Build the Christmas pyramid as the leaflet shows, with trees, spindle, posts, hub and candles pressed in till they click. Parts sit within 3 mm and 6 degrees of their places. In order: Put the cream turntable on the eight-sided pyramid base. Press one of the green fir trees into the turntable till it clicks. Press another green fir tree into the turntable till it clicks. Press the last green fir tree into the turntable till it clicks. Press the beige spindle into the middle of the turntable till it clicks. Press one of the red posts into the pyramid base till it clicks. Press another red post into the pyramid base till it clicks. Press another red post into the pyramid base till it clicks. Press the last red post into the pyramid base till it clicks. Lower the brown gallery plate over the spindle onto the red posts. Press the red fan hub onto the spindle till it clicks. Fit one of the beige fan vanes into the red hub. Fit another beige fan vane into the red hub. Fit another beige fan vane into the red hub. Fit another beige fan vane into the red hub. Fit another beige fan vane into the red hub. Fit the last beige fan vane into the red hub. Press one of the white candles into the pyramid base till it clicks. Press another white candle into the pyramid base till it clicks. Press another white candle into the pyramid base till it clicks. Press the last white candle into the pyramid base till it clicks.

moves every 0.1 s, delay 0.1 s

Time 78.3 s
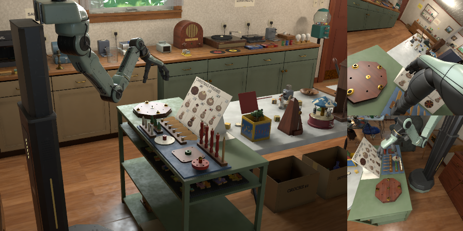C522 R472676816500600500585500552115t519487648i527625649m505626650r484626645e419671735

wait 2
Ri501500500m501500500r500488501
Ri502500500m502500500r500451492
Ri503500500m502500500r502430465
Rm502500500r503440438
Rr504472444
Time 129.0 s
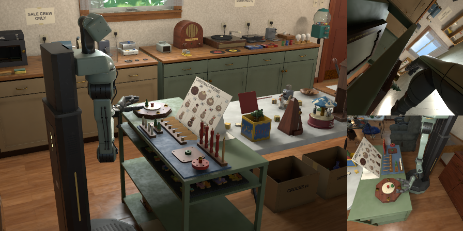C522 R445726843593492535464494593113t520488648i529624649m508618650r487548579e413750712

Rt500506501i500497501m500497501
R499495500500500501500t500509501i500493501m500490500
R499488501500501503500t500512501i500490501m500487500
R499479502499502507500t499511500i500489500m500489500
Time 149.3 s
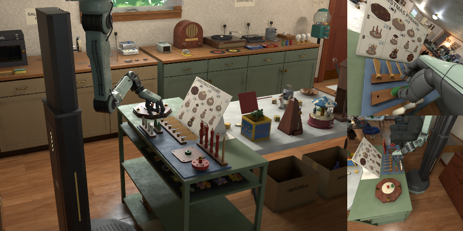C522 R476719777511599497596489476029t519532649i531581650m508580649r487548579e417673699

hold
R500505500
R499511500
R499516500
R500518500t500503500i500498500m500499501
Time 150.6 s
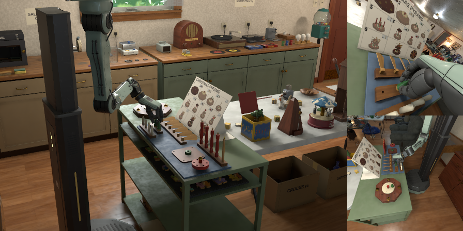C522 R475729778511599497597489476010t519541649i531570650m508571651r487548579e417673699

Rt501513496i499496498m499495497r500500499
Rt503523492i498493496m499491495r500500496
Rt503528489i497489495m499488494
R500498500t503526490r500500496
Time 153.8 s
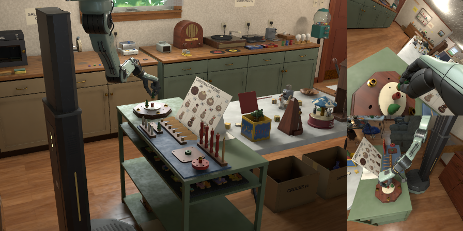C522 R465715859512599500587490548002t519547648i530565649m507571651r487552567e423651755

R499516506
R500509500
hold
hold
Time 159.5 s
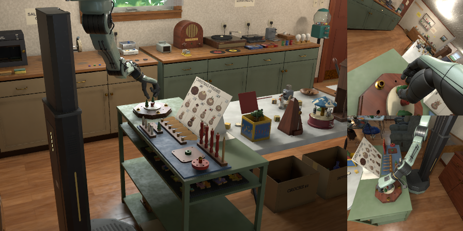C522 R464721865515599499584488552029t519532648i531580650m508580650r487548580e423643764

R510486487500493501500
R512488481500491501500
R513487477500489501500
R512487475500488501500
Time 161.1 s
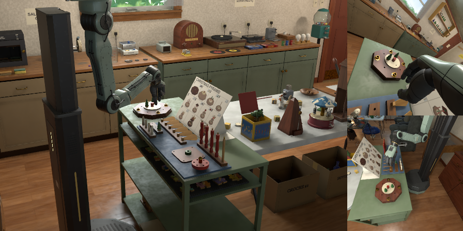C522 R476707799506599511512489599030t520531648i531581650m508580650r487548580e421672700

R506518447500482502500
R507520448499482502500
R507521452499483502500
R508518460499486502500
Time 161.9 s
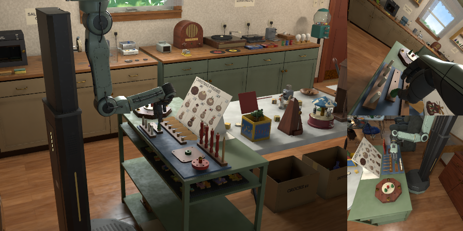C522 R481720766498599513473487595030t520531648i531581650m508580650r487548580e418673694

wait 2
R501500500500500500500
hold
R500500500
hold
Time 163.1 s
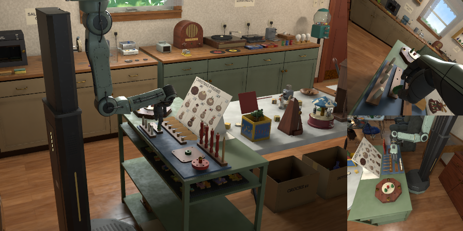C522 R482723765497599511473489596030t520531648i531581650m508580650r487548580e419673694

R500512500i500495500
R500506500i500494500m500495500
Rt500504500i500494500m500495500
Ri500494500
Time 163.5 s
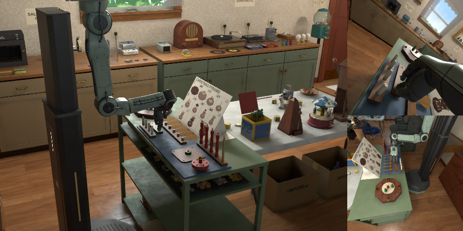C522 R482729765497599511473489596021t520536648i531575650m508576650r487548580e419673694

R500500500t500504500i500494500m500495500
Rt499504500i500494500m500495500
Rt499504500i500494500m500495500
Rt500499500i500499499m500495500
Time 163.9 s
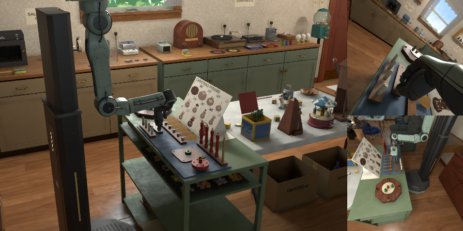C522 R482729765497599511473489596011t520539649i531568651m508570650r487548580e419673694

Rt500502500i500497499m500499500
Rt501511497i499494498m500497498r500500498
R500500500t502521493i498490497m499494496r500500496
R500495500m499493496
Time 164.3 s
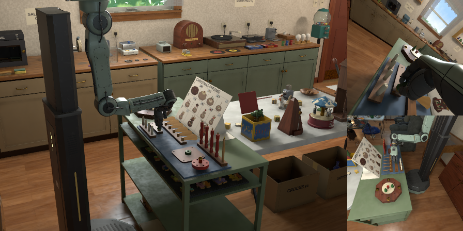C522 R482729765498599511473489596009t519539649i531566650m508568650r487548580e419673694

R500488500t502518494i498491496m499491496r500500496
R500485500m500491496r500500497
R500487500i497490497r500500497
R500492500i497491497r500501497
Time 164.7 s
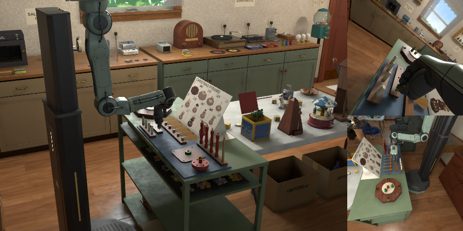C522 R482724765498599511473489596004t519543648i532564650m507568650r487548574e419673694

hold
Rt503517495r500501497
hold
R500499500r500501497
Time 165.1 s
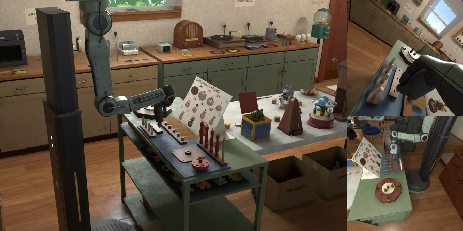C522 R482722765498599511473489596004t519542648i531564650m508568650r487549571e419673694

R500494502500501501500
R500488505500503501500
R499480512500507501500r500502499
R497475521500512501500
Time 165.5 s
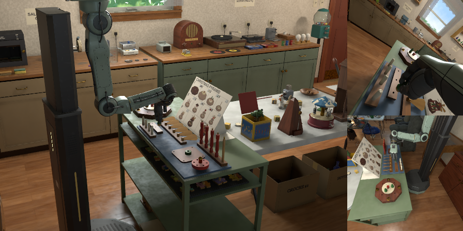C522 R482720766497599511475489596004t519542648i531564650m508568650r487550568e419673694

R497480535501515501500
R496488546501516501500t504518493m500490495
R496496552501515501500t504521493i498489496m500489495
R497501553502515501500t504523491i497488495m499488494
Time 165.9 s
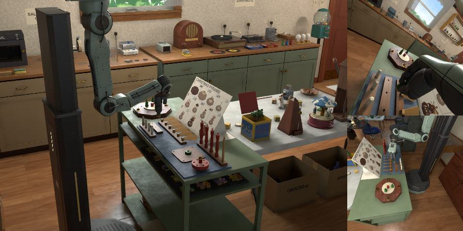C522 R480712780497599511495489599004t519542648i531564650m508568650r487552567e419673695

R496504553502514501500t504524491m499487494
R496506553502513501500i496488495
R496506554502513500500
R496507553501512500500
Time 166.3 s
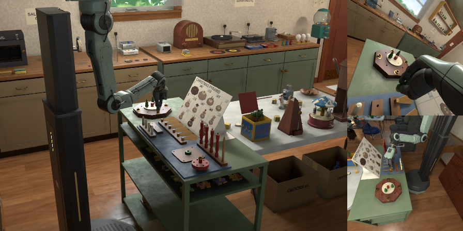C522 R478713801498599512514488598004t519543648i531564650m508568650r487552567e423672702

R496508553501512500500
R496508553502512500500
R496508552502512500500
R496507549501511499500
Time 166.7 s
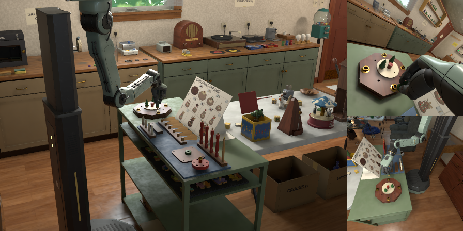C522 R476716827499599513534488593004t519543648i531564650m508568650r487552567e428669715

R496506541501509499500
R498506531501507499500
R499507518501504500500
R500507507
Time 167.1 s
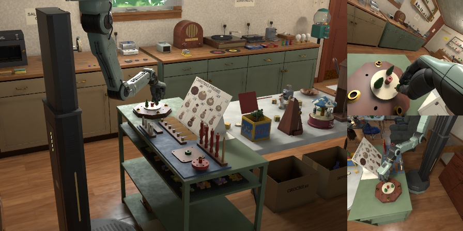C522 R474719845501599514547487587004t519543648i531564650m508568650r487552567e430665729

R501505500
R501502499t504517494i498491496m499490495
Ri498491497
hold
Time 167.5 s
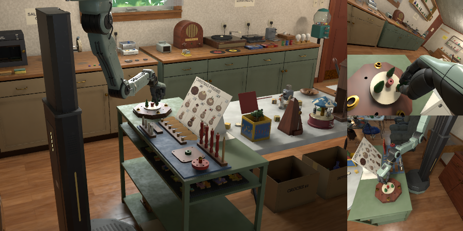C522 R474721847501599515548487587004t519543648i531565650m508568650r487552567e431664731

hold
R500500499500500499500
R500501499499500498500
R500502499499500498500t502516495i498490496
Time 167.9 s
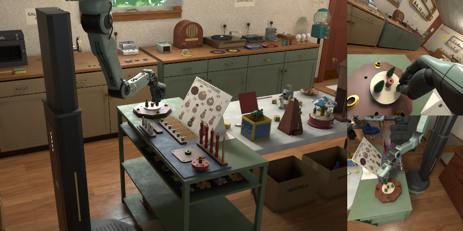C522 R474721847502599515548486587004t520543648i531565651m507568650r487552567e430664730

hold
R500502500
R500504500
R500505500
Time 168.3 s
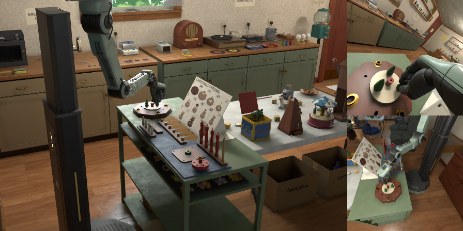C522 R474722847504599514548486587004t519542648i532564650m507567650r487552567e430664730

R500505500
R500505500
hold
hold
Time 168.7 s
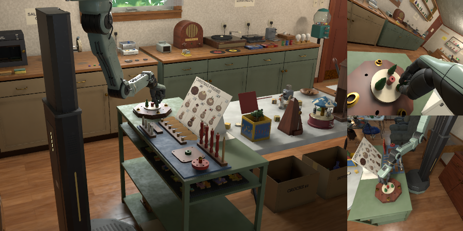C522 R474724847504599514548486587004t519542648i532564650m507567650r487552567e430664731

hold
R500501499
R500502499501500501500
R501504498
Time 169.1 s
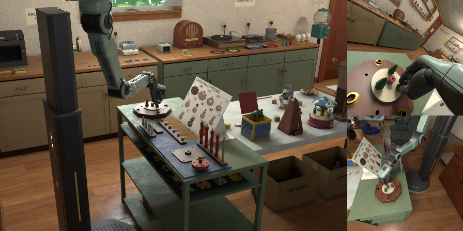C522 R474724847504599514548486587004t519542648i532564650m507567650r487552567e430664731

R501506498501500502500t503518494i497491496
R500507498t503521493i497490496m500489495
R500509498t503523491i496489495m500488494
R500512498t503524491i496488495
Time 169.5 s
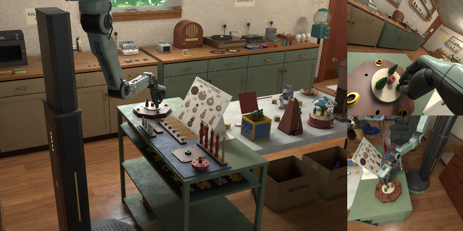C522 R474725847502599516548485586004t519542648i532564650m507567649r487552567e431664730

R499514497499500501500
R499515497
R499517497
R498518496
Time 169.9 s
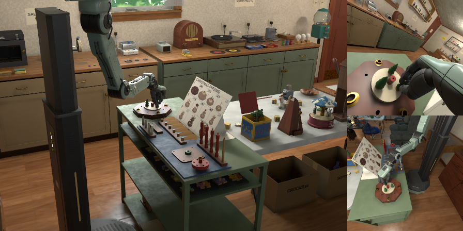C522 R474725846502598517548484586004t519543648i531565650m508568649r487552567e431664730

R501502502500500500500
hold
hold
hold
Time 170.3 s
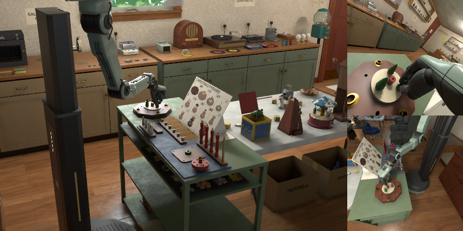C522 R475725847502598518548484586003t519543648i531565650m508568650r487552567e431665730

hold
hold
hold
R501502501
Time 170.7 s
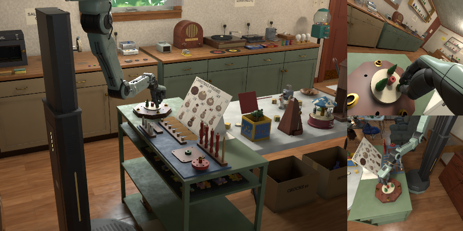C522 R474725847502598518548484586003t519544648i531565650m508568650r487552567e431664730

R502502501t503518494i498490497m500491496
R502502501t501506498i499497499m500497499
Rt500499500i500501500m500501500
hold
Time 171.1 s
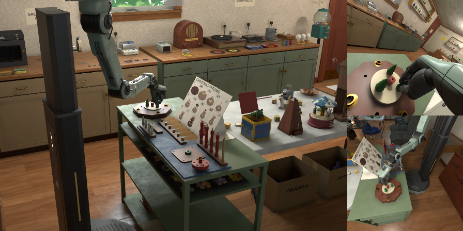C522 R475725847502598518548484586004t518543648i531564650m508568650r487552567e431664730

Ri500501500m500501500
Rt500500499i499501500m500501500
Rt500498500i499503500m500503500
Rt501494500i500510500m500507500r500498503
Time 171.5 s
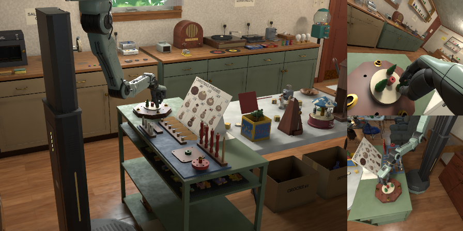C522 R475725847502598517548484586009t518541648i531567651m508570650r487552567e431664730

Rt501489501i500517500m500510500r500497507
Rt501489500i499514498r500497508
Rt500495500i499505499m500504500r500498507
Rt500501500i500498500r500500505
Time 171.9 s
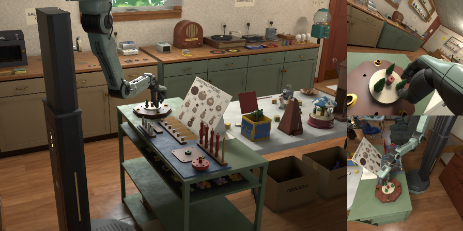C522 R475726847502598517548484586032t519530648i530583650m508580650r487549575e431664730

R499498500r500500504
R500493500
R500487500t500502500i500498500m500499500
R500478499t500503499i500498499m500498499
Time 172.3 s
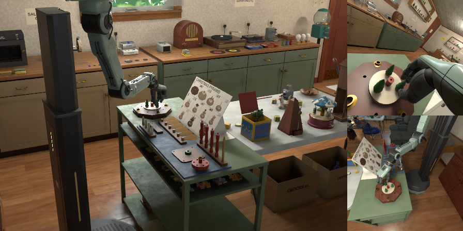C522 R475724848502598518548484586029t519532649i531580650m508580650r487548579e431664730

R501471496t501507499i499496499m500496499r500500498
R507471484t500501500i500499500m500499500r499500500
R513476472499501500500t500503500i500498500m500498500r500500499
R519481461499502500500t499497501i500502501m500502501r500500501
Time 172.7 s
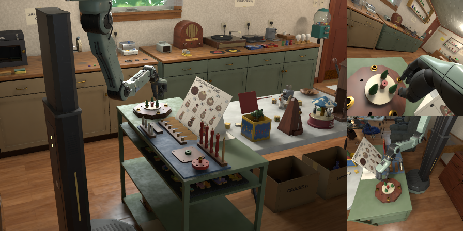C522 R477712843502598518548484586022t520536648i530577650m508578649r486548579e430665727

R522485455499502501500
R523490452499503501500i500502500
R523493452499503500500
R524495451499503500500t500499500
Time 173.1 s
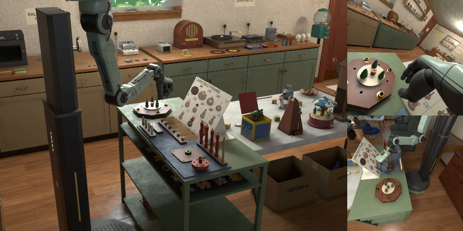C522 R487706823502599517552484584026t519534649i530579650m508579650r486548579e429669716

R524496451499503500500
R524496450499503500500
R524497450498504500500
R524498451498504500500
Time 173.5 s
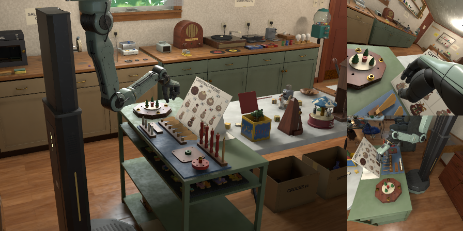C522 R497703802503599517555485582026t519533649i530579650m508579650r486548579e426671705

R524499451498504500500
R525499451498504500500
R525499451498505500500
R525498451498506499500
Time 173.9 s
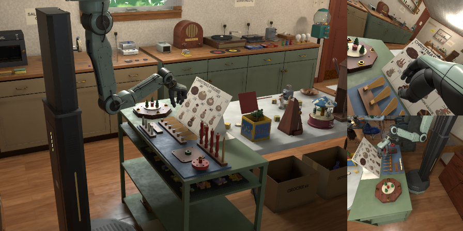C522 R508703781504599515560486579026t519533649i530579650m508579650r486548579e424672699

R524499451498506499500
R524499451498507500500
R525498451498507500500
R525498451497507500500
